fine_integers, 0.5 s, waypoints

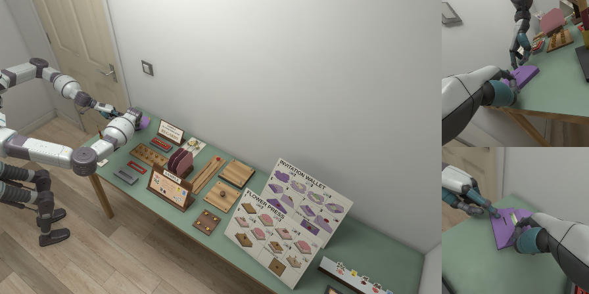R 778 -72 26, -33 4 -94, 65 73 -20, 0, tips 44 96 117, 41 136 149, 7 50 81. L 697 98 13, 28 -15 -95, -85 41 -32, 0, tips 44 -96 117, 41 -140 148, 8 -50 80. Base. Camera 576 -1624 1466, 34 59 -73, 89 -46 4
77783,-7186,2646,-10339,-26097,1219,0,4362,9564,11728,4092,13620,14937,727,4963,8052,69703,9798,1302,-15622,24978,-4165,0,4450,-9590,11711,4076,-13959,14807,762,-4958,8029,0,0,0

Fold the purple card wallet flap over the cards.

77730,-7127,2363,-10294,-26081,1442,0,4503,9546,11708,3804,13537,15069,726,4896,8101,69763,9790,1340,-15647,25037,-4090,0,4451,-9583,11708,3877,-13095,15107,762,-4892,8080,0,4,1
